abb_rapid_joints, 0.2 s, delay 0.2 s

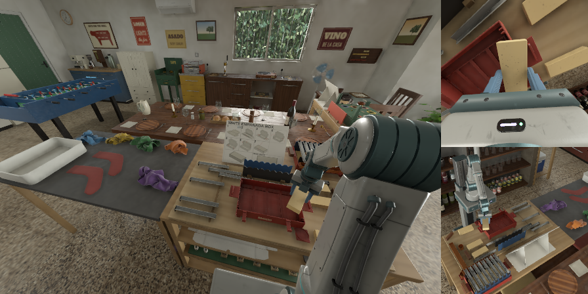R joints 13 20 -2 116 1 44 13, 486 -107 146, 1 0 -100, -47 -88 0, 55. Torso joints 519. Base. Camera 9 167 726, 79 16 -59, 20 -98 0
MoveAbsJ [12.6,20.1,-1.9,115.6,1.1,44.0,12.9], vmax, fine, tool0;
g_MoveTo 54.6;
Set_torso [519.5];
Set_base [0.0,0.0,0.0];

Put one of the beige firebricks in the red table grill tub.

MoveAbsJ [7.9,23.0,4.8,118.2,-2.4,38.8,2.0], vmax, fine, tool0;
g_MoveTo 41.0;
